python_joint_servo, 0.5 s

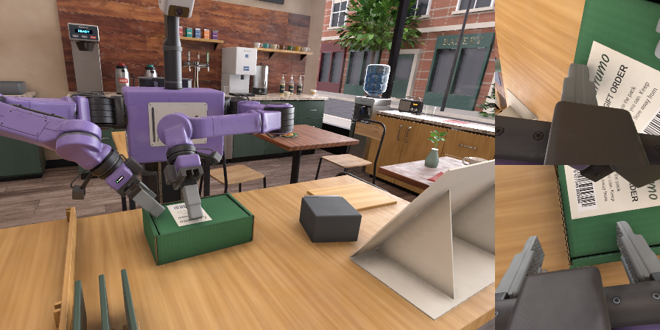R joints 108 66 70 114 -35 -65 -42, 464 -140 83, 2 65 -76, 100 5 7, 84. L joints 94 8 88 90 -93 -105 31, 565 -64 92, 64 4 -77, -77 -4 -64, 0. Torso joints 683. Base. Camera 1132 -217 401, -85 41 -31, 42 91 5
right.servo_j([1.890, 1.143, 1.216, 1.989, -0.619, -1.131, -0.730])
right.gripper.move(0.084)
left.servo_j([1.642, 0.131, 1.534, 1.572, -1.622, -1.825, 0.534])
left.gripper.move(0.000)
torso.move(0.683)
base.move(0.000, 0.000, 0.000)

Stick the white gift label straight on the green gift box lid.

right.servo_j([1.883, 1.126, 1.208, 1.970, -0.605, -1.145, -0.722])
left.servo_j([1.669, 0.143, 1.493, 1.732, -1.575, -1.893, 0.708])
torso.move(0.681)
